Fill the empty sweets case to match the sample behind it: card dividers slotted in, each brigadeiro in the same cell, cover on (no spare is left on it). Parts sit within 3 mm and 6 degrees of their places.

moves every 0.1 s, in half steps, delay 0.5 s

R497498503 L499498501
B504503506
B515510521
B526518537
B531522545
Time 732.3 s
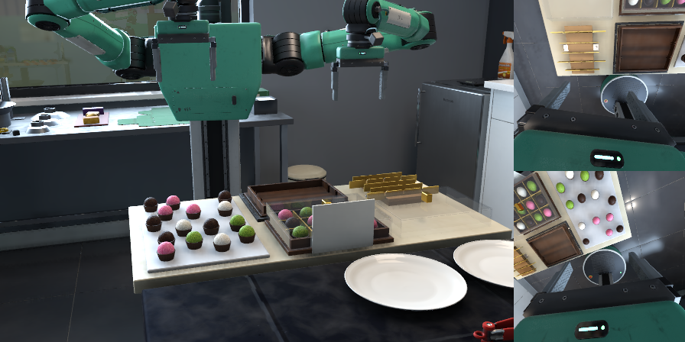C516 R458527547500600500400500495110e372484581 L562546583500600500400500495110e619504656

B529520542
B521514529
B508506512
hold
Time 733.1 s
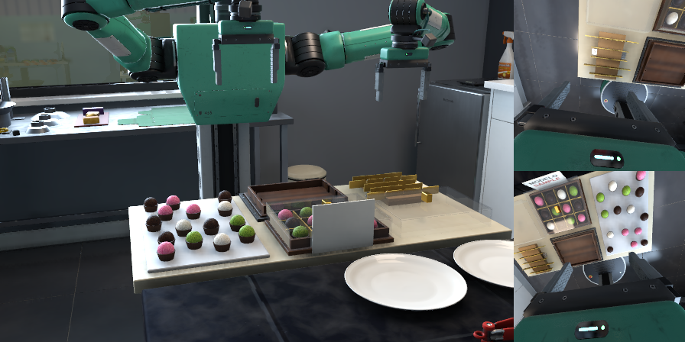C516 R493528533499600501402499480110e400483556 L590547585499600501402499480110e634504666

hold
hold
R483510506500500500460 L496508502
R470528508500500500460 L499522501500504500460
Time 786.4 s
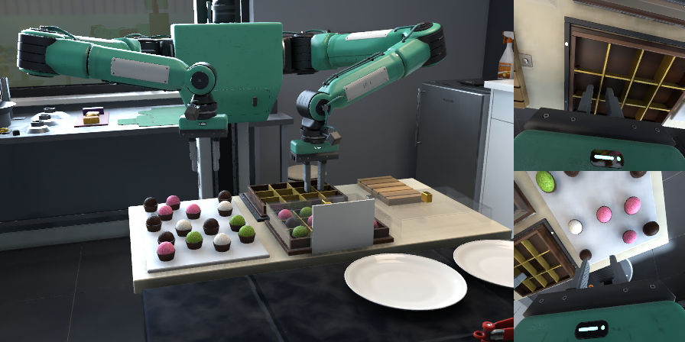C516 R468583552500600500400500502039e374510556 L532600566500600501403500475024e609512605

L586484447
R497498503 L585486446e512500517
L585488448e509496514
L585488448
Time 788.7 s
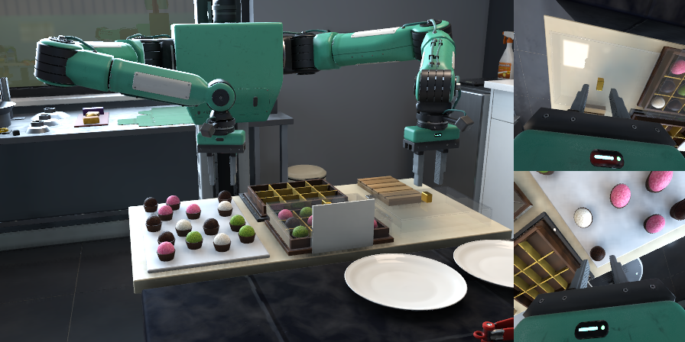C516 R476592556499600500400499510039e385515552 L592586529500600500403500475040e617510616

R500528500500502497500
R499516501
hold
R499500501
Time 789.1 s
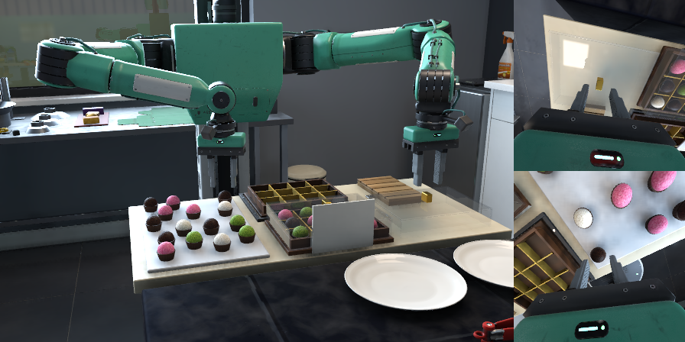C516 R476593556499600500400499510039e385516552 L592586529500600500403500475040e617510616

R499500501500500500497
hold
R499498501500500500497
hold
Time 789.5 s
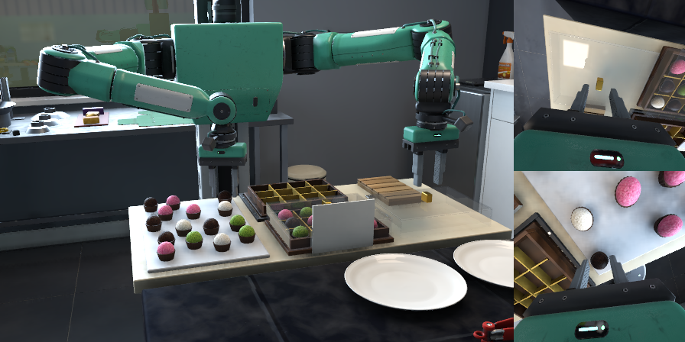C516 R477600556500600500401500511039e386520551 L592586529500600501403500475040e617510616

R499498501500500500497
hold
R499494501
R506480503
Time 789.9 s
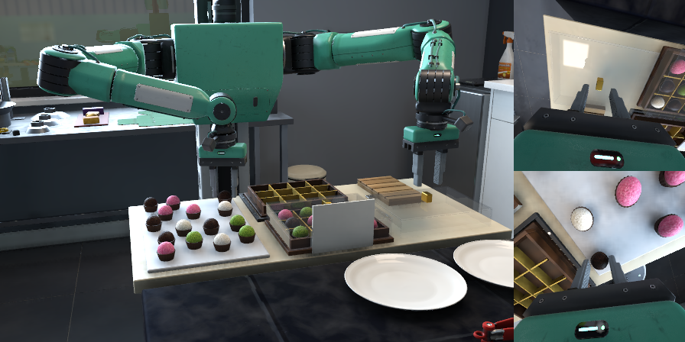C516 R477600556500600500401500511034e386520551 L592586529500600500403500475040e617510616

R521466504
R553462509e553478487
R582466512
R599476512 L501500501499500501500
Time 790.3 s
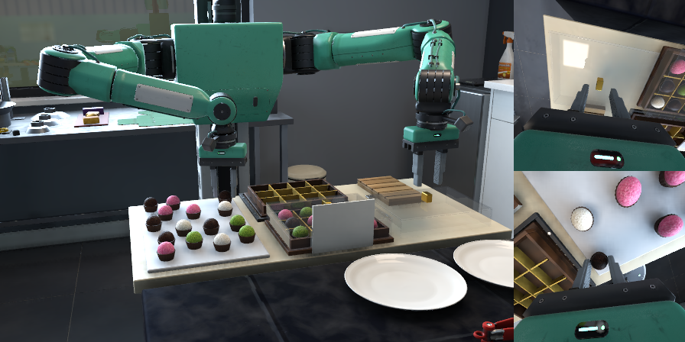C516 R477600555500600500401500511033e386520551 L592586529500600500403500475040e617510616

R605484514
R605488514
R605488514
R604486513
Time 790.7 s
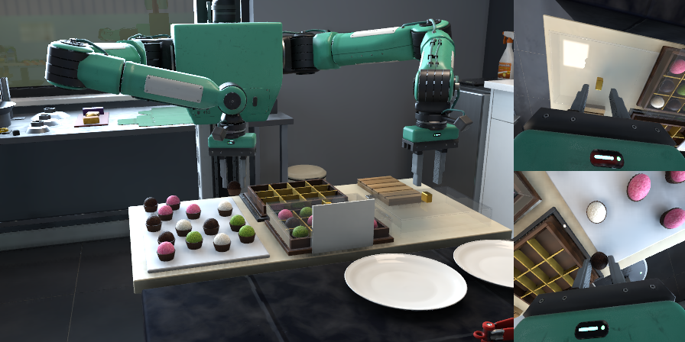C516 R485593557500600500401500511033e392517550 L591586529500600500403500475040e617510616

R602488514 L497496503
R599490514
R591494512
R564500508
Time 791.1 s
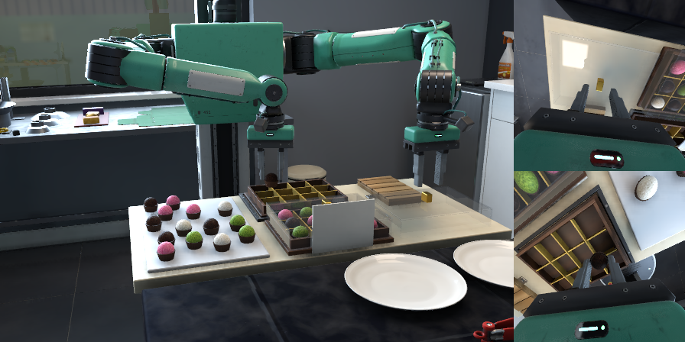C516 R506590559500600501401500511033e415516548 L592587529500600500403500475040e618510616

R538506506
R516504504
R501500501
hold
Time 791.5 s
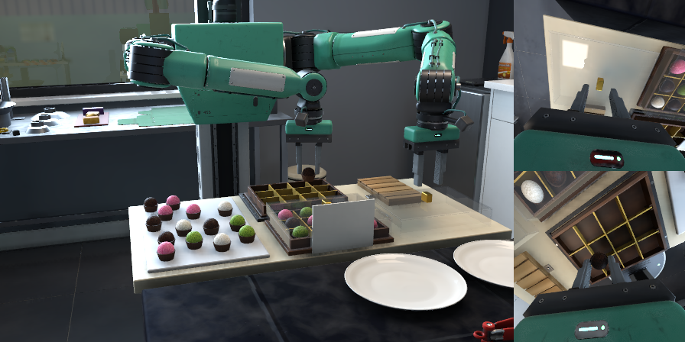C516 R532588563500600501401500511033e437517551 L592586529500600500403500475040e618510616

hold
hold
R497510500
R497524500499498499500
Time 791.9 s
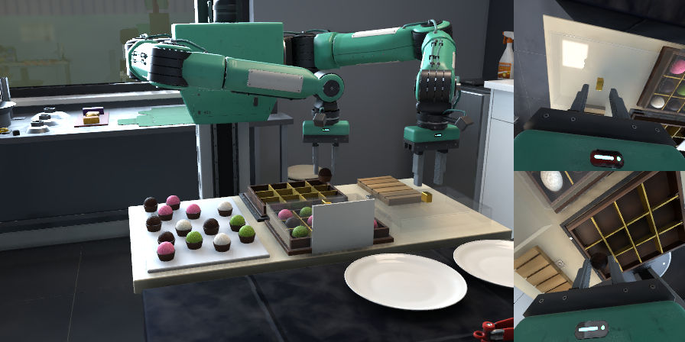C516 R540589564500600501401500511033e447519554 L592586529500600500403500475040e618510616

R499530501
R499528501500500500500
R497524503
R497520503e509508503
R497510500
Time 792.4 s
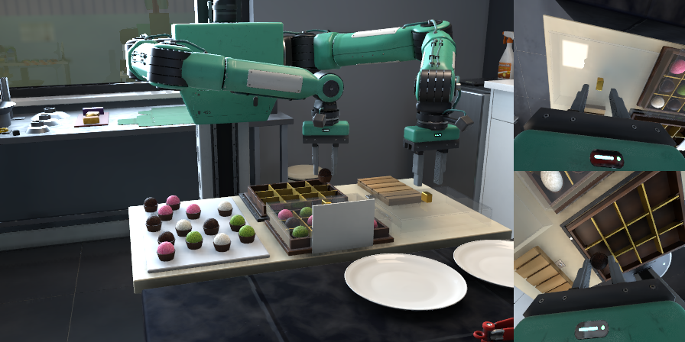C516 R540590564500600500401500511033e447519554 L592586529500600500403500475040e618510616

hold
hold
hold
hold
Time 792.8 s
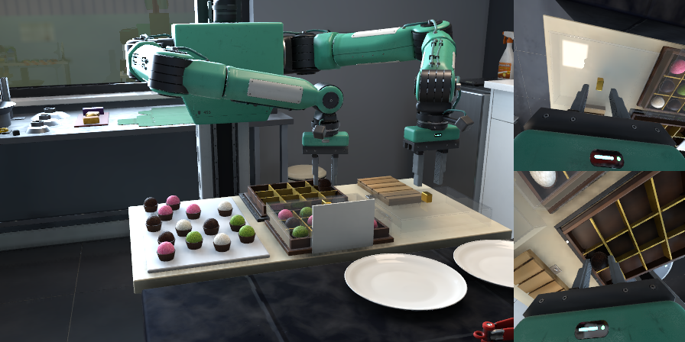C516 R540597564500600500401500510033e448523554 L592586529500600500403500475040e618510616

hold
hold
hold
R499496501500500500506
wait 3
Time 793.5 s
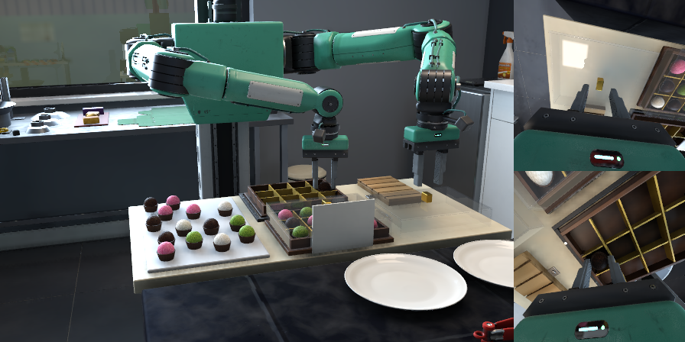C516 R539598564500600500401500510033e448523554 L592586529500600500403500475040e618510616

R494488500
R492470500
R474458492
R449458481
R424468469
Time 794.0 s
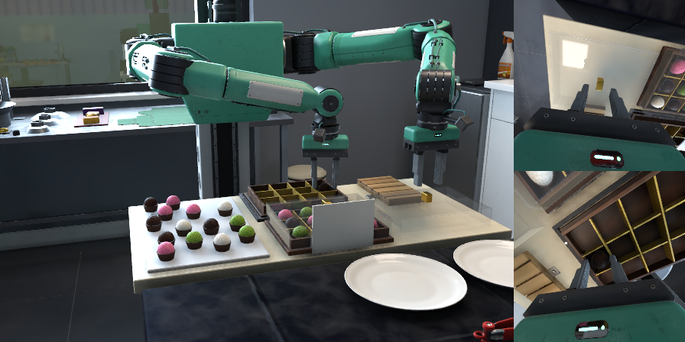C516 R540598564500600500401500510039e448523554 L592586529500600500403500475040e618510616

R411484463
R407496461
R407502461
R406504463
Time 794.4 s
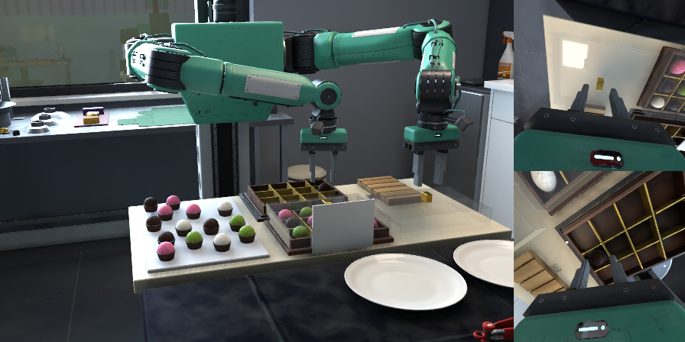C516 R537593563500600500401500510039e445519553 L592586529500600500403500475040e618510616

R406506463
R407506461
R406506460
R409504463e424496510
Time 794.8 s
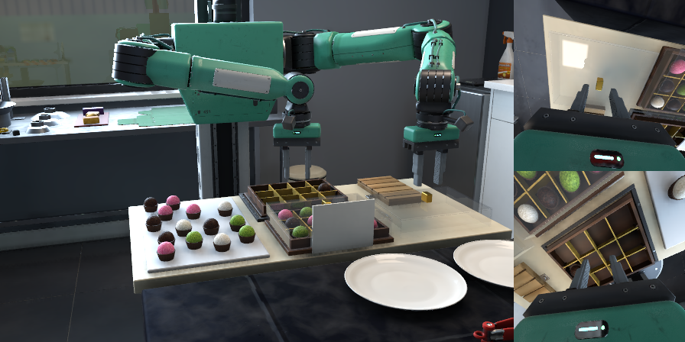C516 R519589555501600500401501510039e427516549 L592586529500600500403500475040e618510616

R414506465
R431506473
R453510483
R474508489
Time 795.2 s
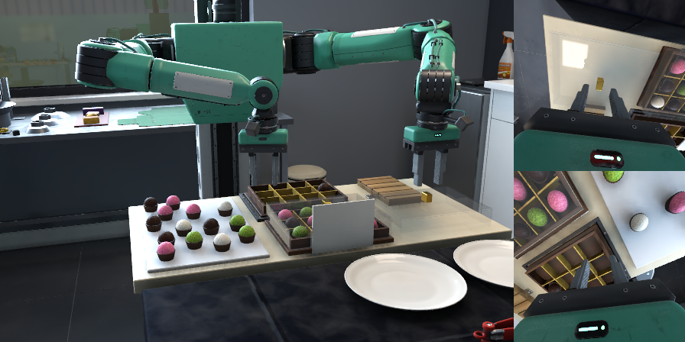C516 R499590545501600500401501510039e406517548 L592586529500600500403500475040e618510616

hold
hold
hold
hold
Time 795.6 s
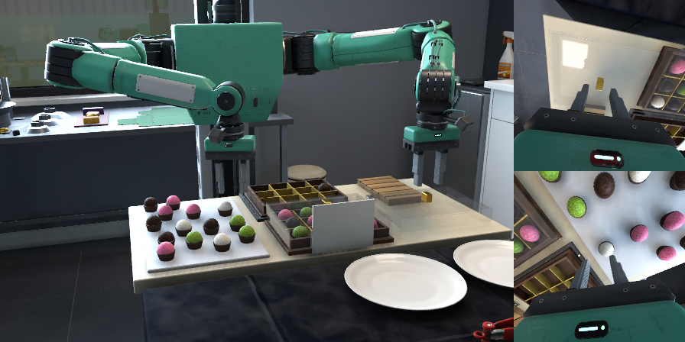C516 R481592537501600500401501510039e390516550 L592586529500600500403500475040e618511616

hold
R499512501
R500526503
R500530503
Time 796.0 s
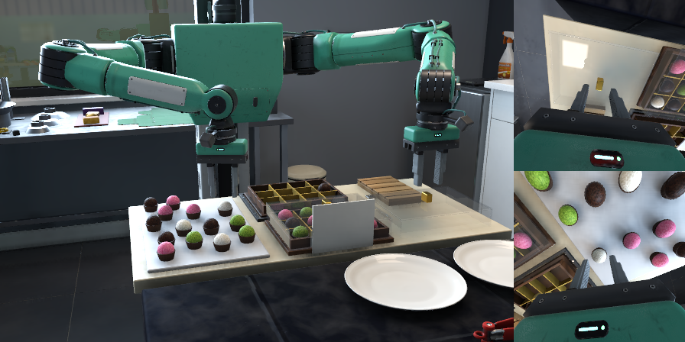C516 R478593536500600500400500510039e387517551 L592586529500600500403500475040e618511616

R499524501
R499514501
hold
hold
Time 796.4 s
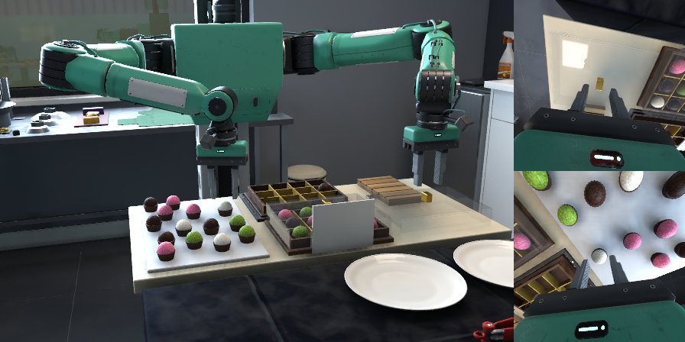C516 R478594536500600500401500510039e387518551 L592586529500600500403500475040e618511616

R497498503500500500497
hold
R499498501500500500497
hold
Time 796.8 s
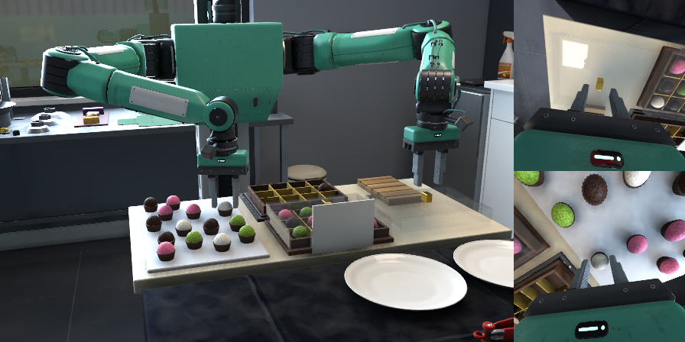C516 R478600536500600500401500510039e388521551 L592586529500600500403500475040e618511616

R499498501500500500497
hold
R500496503
R507480507
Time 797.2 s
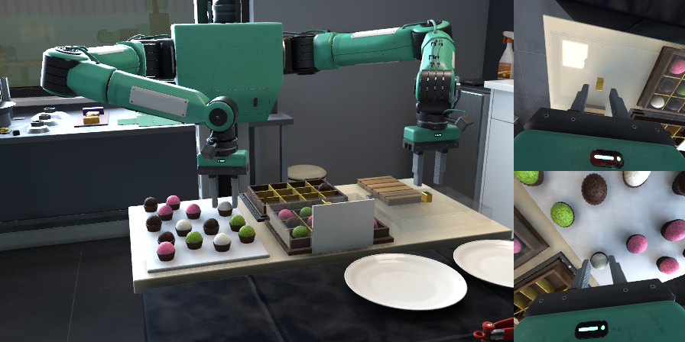C516 R478600536500600500401500510033e388521551 L592586529500600500403500475040e618511616

R517466514
R542462531
R566464546
R581472555e576486487
R585480559e582486489
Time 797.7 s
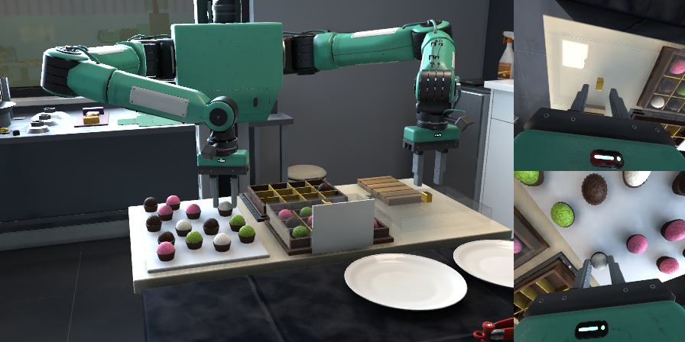C516 R478600536500600500401500510032e388521551 L592586529500600500403500475040e618511616

R586484560
R585484559
R585482559
R584484560499500499500
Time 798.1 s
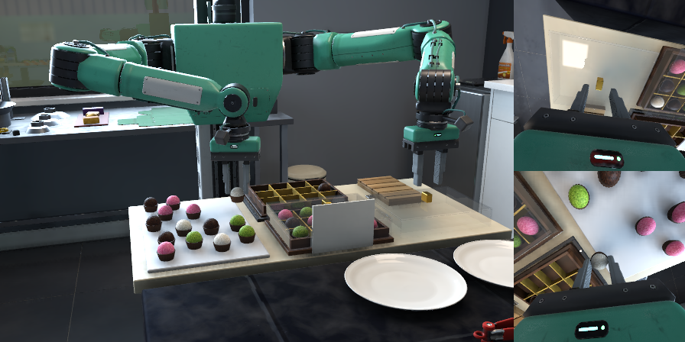C516 R485593541500600500401500510032e396517549 L592586529500600500403500475040e618511616

R582486559
R579488556
R566498546
R550508537
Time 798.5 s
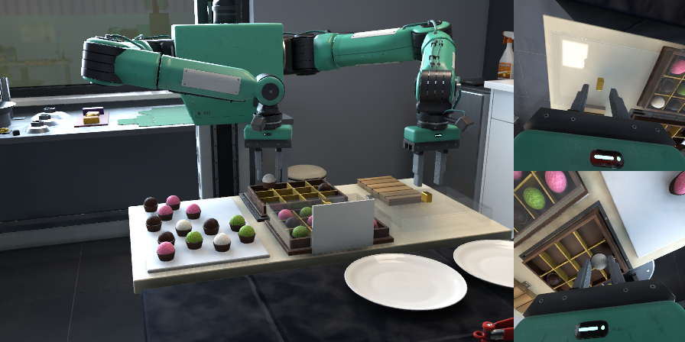C516 R504589554500600500401500510032e415515548 L592587529500600500403500475040e618511616

R536516526
R527524521
R519532515
R512536511
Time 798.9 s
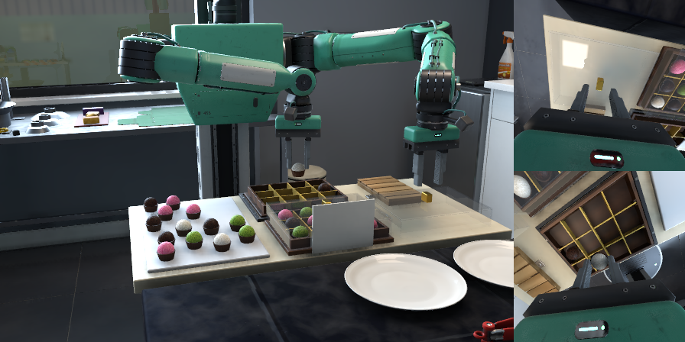C516 R525585569500600500401500510032e435514550 L592586529500600500403500475040e618511616

R503536506
R500532503
R499516501
hold
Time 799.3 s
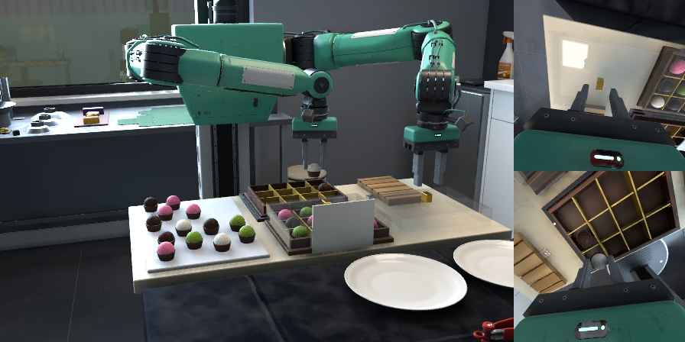C516 R535589575500600500401500510032e445517553 L592586529500600500403500475040e618511616

hold
R497498503500500500507
hold
hold
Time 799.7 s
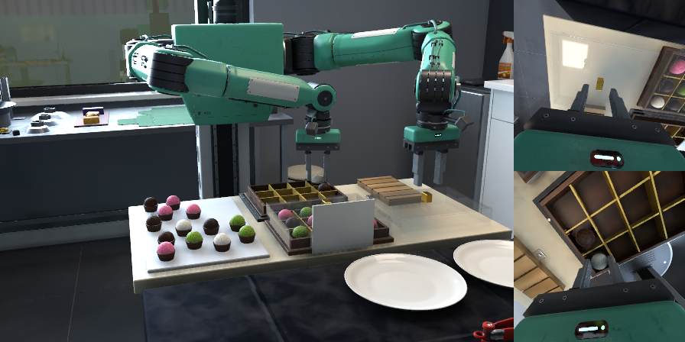C516 R536597576500600500401500510032e448522554 L592586529500600500403500475040e618511616

hold
R497494500
R496480499
R489464495
